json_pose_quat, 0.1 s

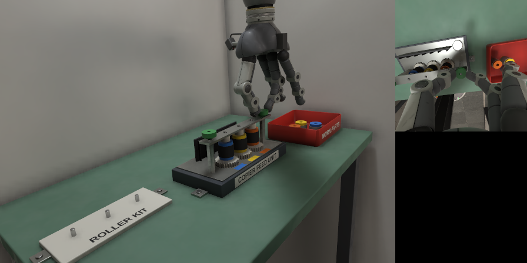R 642 -178 122, 0 1 -100, 0 -100 -1, 21, tips 0 -23 176, 30 103 173, 0 21 178, -30 100 174. Camera 180 319 276, 79 -54 -30, -58 -81 -9
{"arm": {"position": [0.642, -0.178, 0.122], "rotation": [0.003, -1.000, -0.001, -0.001], "gripper": 0.021, "thumb": [0.000, -0.023, 0.176], "index": [0.030, 0.103, 0.173], "middle": [0.000, 0.021, 0.178], "ring": [-0.030, 0.100, 0.174]}}

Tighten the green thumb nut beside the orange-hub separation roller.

{"arm": {"position": [0.641, -0.179, 0.121], "rotation": [-0.001, -0.971, 0.241, 0.002], "gripper": 0.006, "thumb": [0.000, -0.018, 0.174], "index": [0.030, 0.114, 0.166], "middle": [0.000, 0.015, 0.175], "ring": [-0.030, 0.106, 0.170]}}
